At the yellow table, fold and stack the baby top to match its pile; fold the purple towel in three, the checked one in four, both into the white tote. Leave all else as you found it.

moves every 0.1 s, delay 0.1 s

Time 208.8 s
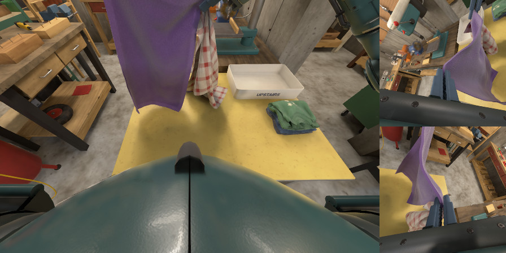C554 R506519367440559554499432574006e594528305 L447498366563547562501579438003e381520282 E500554

R500469512511509491500 L484505510
R499469512510509492500 L485505510
R498475509508507494500 L488504508
R499483506506504496500 L493503506
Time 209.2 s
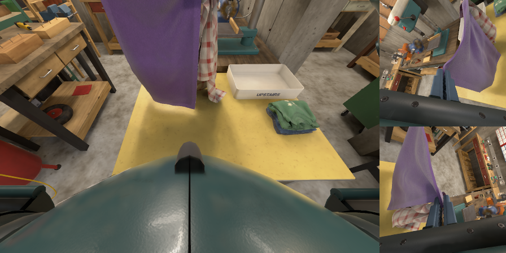C554 R506508371453557567499424564006e589519306 L441500370563547562501579438003e381521282 E500554

R500491504503502498500 L497501503
hold
hold
R500500500501500500500
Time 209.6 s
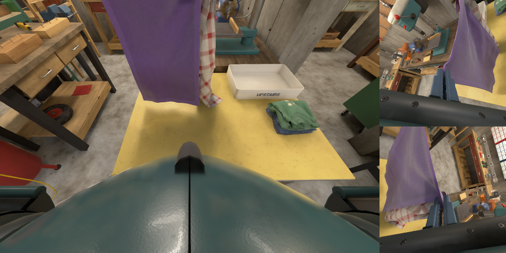C554 R506505372456556570499421562006e586516306 L440501371563547562501579438003e381521282 E500554

hold
hold
hold
hold
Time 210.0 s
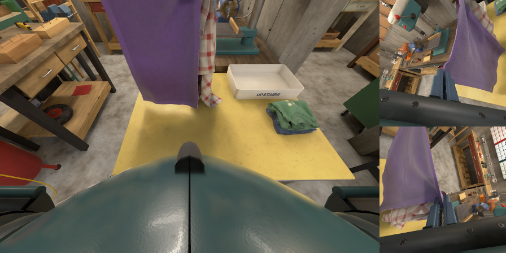C554 R506505372457556571499421561006e587516306 L440501371563547562501579438003e381521282 E500554

hold
hold
hold
hold
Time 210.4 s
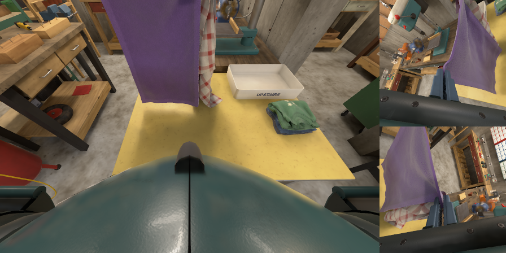C554 R506505372456556571499421561006e587516306 L440500371563547562501579438003e381521282 E500554

hold
hold
hold
hold
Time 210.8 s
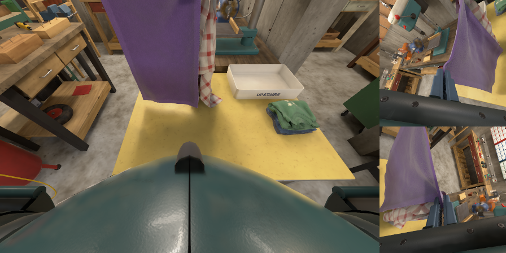C554 R506505372456556571499421561006e587516306 L440500371563547562501579438003e381521282 E500554

hold
hold
hold
hold
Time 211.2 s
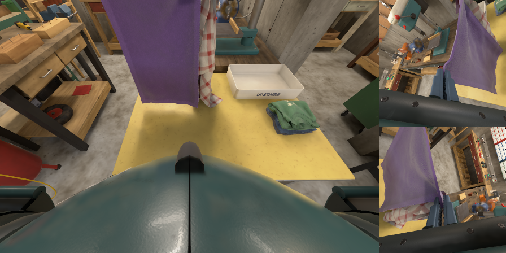C554 R506505372456556571499421561006e587516306 L440500371563547562501579438003e381521282 E500554

hold
hold
hold
hold
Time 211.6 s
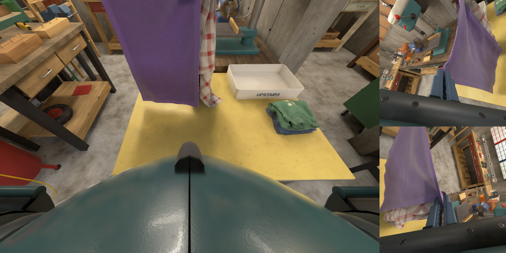C554 R506505372456556571499421561006e587516306 L440500371563547562501579438003e381521282 E500554

hold
hold
hold
hold
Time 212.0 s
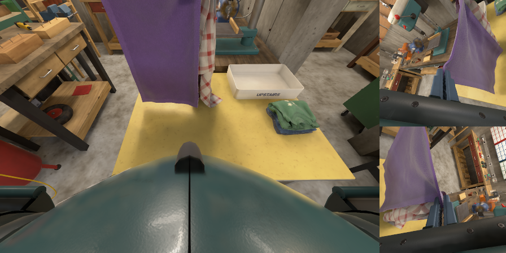C554 R506505372456556571499421561006e587516306 L440500371563547562501579438003e381521282 E500554

hold
hold
hold
hold
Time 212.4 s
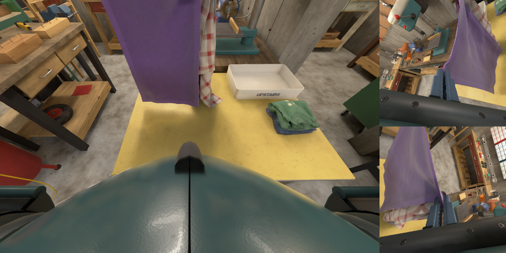C554 R506505372456556571499421561006e587516306 L440500371563547562501579438003e381521282 E500554

hold
hold
hold
hold
hold
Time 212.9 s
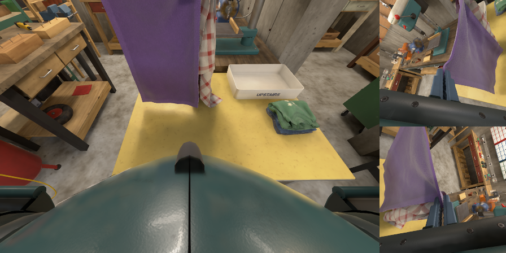C554 R506505372456556571499421561006e587516306 L440500371563547562501579438003e381521282 E500554

hold
hold
hold
hold
hold
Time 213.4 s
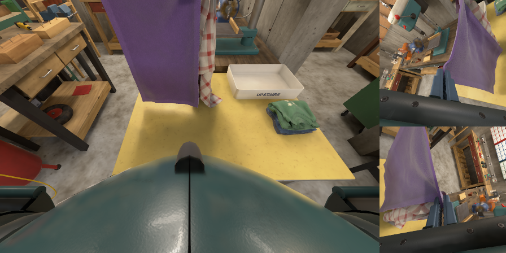C554 R506505372456556571499421561006e587516306 L440500371563547562501579438003e381521282 E500554

hold
hold
hold
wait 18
R501500506502501499500 L500500507502499500500
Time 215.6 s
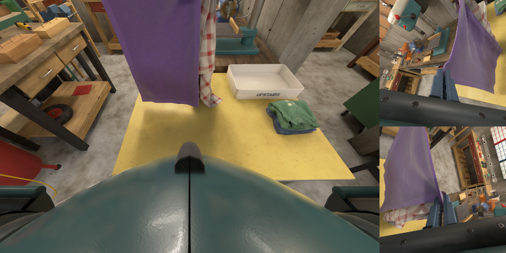C554 R506505372456556571499421561006e587516306 L440500371563547562501579438003e381521282 E500554

R501500513504502499500 L499500514504498501500
R500501523506502499500 L499501524506496503500
R500502531508503498500 L499501532508495504500e510495510
R500502534509504497500 L499502535509494504500
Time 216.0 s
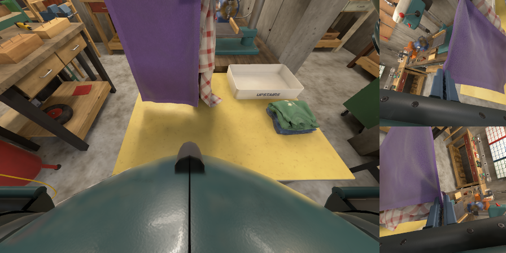C554 R506505380459552575499417556006e585516307 L439501379559544567501583444003e383521285 E500554

R501501535510504497500 L499502535510494504500
R500501534511504498500 L499503535510494503500
R501502534510504498500 L498502536510494503500
R501503536510505498500 L498502538510493503500
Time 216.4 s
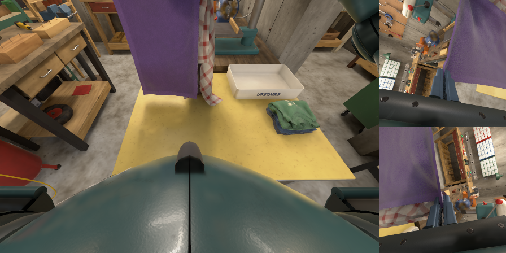C554 R505505395466542584499410544006e579518309 L439501395551537578501590456003e388520290 E500554

R500503538510506498500 L499503540510492503500
R500504540510506498500 L500504541510492503500
R501503540510506498500 L500505540510492503500
R501504533509506498500 L499505531509493503500
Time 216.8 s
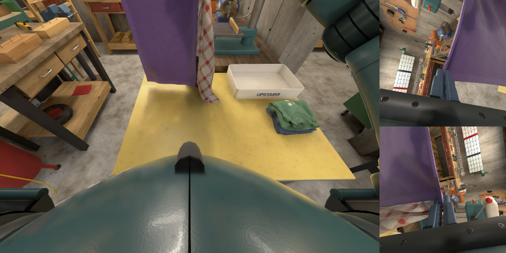C554 R505507412474530592499405531006e570519312 L439503412541527587501595470003e397521298 E500554

R500506524509505498500 L499506520508493502500
R499509511506503499500 L498510508505496501500
R499512501503502500500 L499514500
R499515496 L498517495
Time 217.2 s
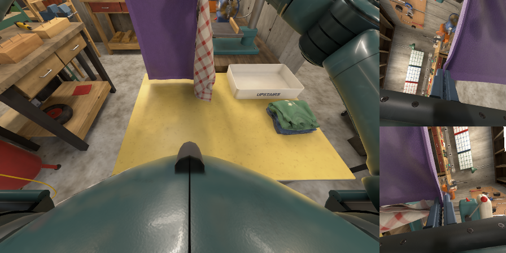C554 R505510421481521596499402521006e562522313 L439507420533520592501598479003e402523301 E500554

R498518494 L498518492
R498516492499499500500 L499516490499500500500
R499514490 L499513488498501500500
R500511486498498501500 L499511484496501499500
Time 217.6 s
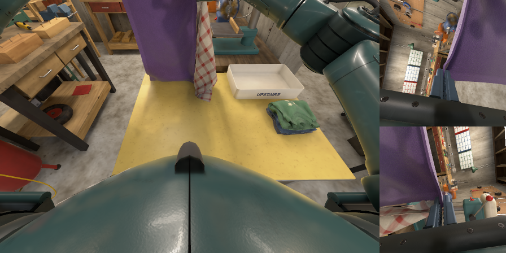C554 R505518418481522596499402522006e566526314 L438514416533521592501598478003e397527298 E500554

R499510482496497501500 L499510480496501499500
R499509479495497501500 L500509477496502500500
R499509477496498501500 L500510475496502500500
R499510477496498501500 L500511476495501499500
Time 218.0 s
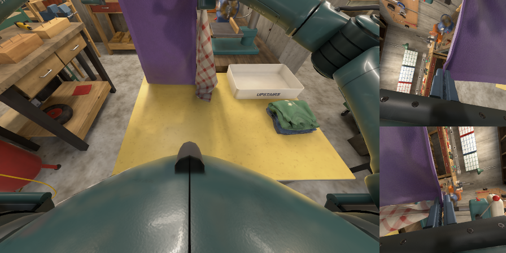C554 R504522410477527594500404527006e573528313 L438518408535526590501596472003e390528293 E500554

R499511477496497501500 L500512476495501499500e485500484
R499513477495496501500 L500514476495502499500e485500483
R500516476495496501500 L500516476495502499500
R499518476495497502500 L500519476494502499500
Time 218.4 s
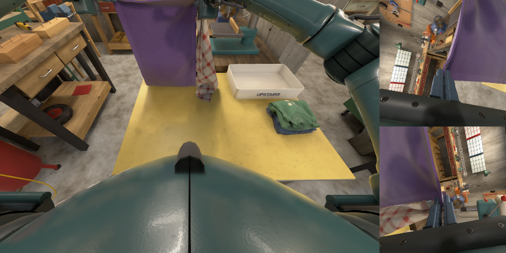C554 R504528400472532590499406533006e580531311 L437524397537532587501594465003e383529286 E500554

R499519476494497502500 L500521475494502499500
R499520476494496502500 L500521474495502499500
R499521475495496502500 L500521474495502499500
R499522475495497502500 L500522474494502499500
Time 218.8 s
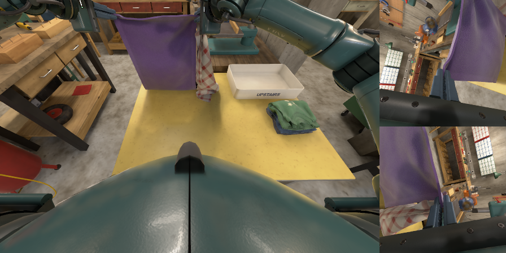C554 R504536389466539586500409541006e587535309 L437533386540538584502591458003e377531279 E500554

R500523475494497502500e515505493 L500524473494502499500
R500524474494497502500e515506492 L500525472494502499500
R500525473494497502500e512511493 L500525472494502499500
R499526473494496502500 L500525473494502499500
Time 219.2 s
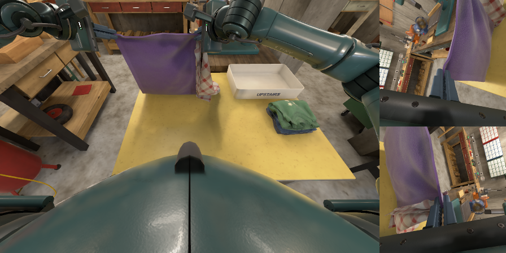C554 R504548376460545580501413549005e595540305 L437546372543545578502586450003e371535268 E500554

R499526474495496501500 L500526473495502499500
R500526473494496501500 L500526472495502499500
R500525473494497502500 L500525473494502499500
R499526473494497502500 L500525473494502499500
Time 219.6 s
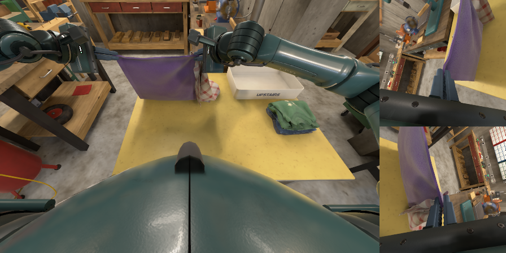C554 R504558366456550575500417555005e599544302 L437556362546549574502583444003e369536261 E500554

R500526474495497502500 L500525473494502499500
R500525474495496502500 L501525473494502499500
R500524474494496502500 L501524473495502499500
R499524474494497502500 L500525473495501499500
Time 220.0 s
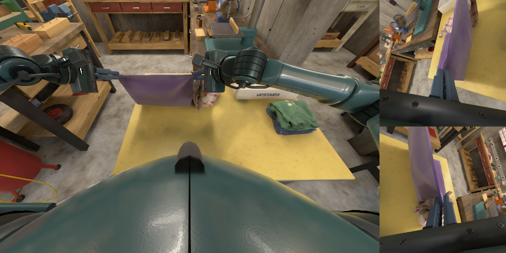C554 R504569354450554568499421562005e603550298 L437567350548554569501578437003e366537252 E500554

R499524474494497502500e506508492 L500524474494500500500
R500524475494498502500e507507492 L500523475494500500500
R500523476494498502500 L500523475494500500500
R499524474494498502500 L500524474494500500500
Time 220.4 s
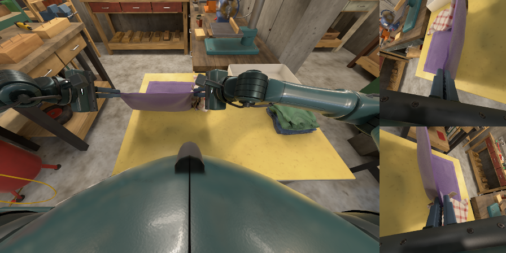C554 R504579343446558561499427568005e607554294 L437577339549559564502573431003e365537244 E500554

R500523475494498502500 L500523475494500500500
R500524475494498502500 L500524475494501500500
R500524475494498502500 L500524474494501500500
R500523476494497502500 L500524475494500500500
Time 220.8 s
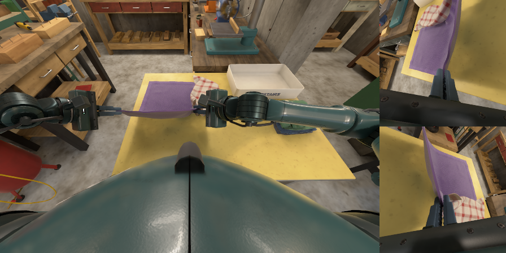C554 R504591331442562554499434575005e610561289 L437589327549565558501566425003e365536236 E500554

R500523475494497502500 L500524475494500500500
R500524475494498502500 L500524475495500500500
R499523476494498502500 L500523476495500500500
R499518482495498501500 L500518481495500500500
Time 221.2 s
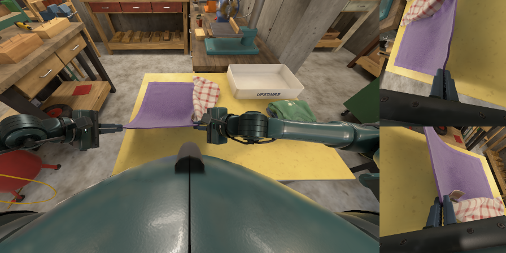C554 R504600321439564547499440580005e612565285 L437598317549569553502560420003e365536233 E500554

R500512488497499501500 L500512487
R501506493 L501506494498500500500
Re501498500
R500500500
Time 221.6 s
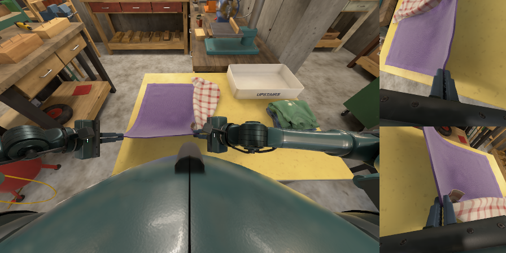C554 R504605317438565544498443582005e613567282 L437602313549571550502557418003e365535231 E500554

hold
L500500500
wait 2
R500503496499500500500 L500504496
R499507491498500500500 L499508490499500500500
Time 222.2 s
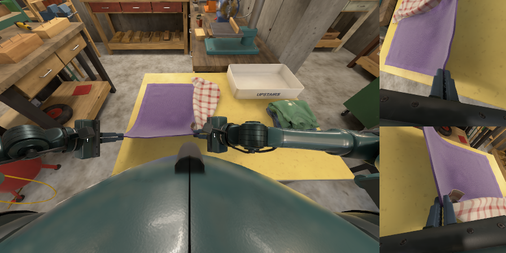C554 R504605316438565544498443582005e613567282 L437603312549571550502557418003e365535231 E500554

R499512485497499501500 L499513484497500500500
R500516480496499502500 L500518479495500500500
R500517479495499502500 L500519477495500500500
R500516479495499501500 L500518477495500500500e500501494
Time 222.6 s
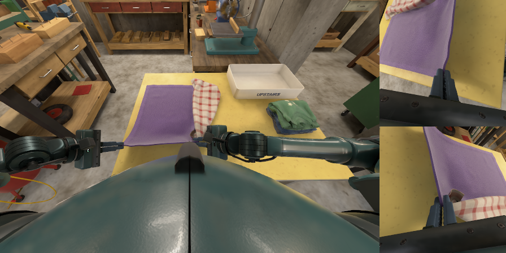C554 R504611309436566539499447585005e614571278 L437610304549574546502552415003e365534229 E500554

R500515480495499501500 L500517479495500500500
R500514481495499502500 L500516480495500500500
R500514482494499502500 L499516480494500500500
R500512483494499501500 L499514482495500500500
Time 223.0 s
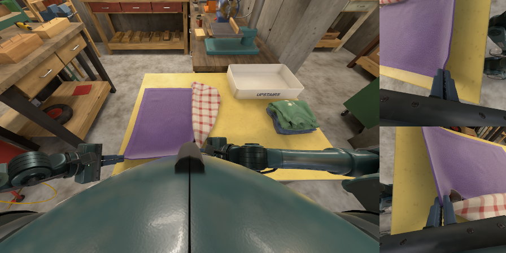C554 R504617302434567535499453588005e614573274 L437617296549576542502547412003e365534227 E500554

R499509487496499501500 L500511486496500500500
R499505491498499501500e501500499 L500507491497500500500
R500503496
R500501499499500500500
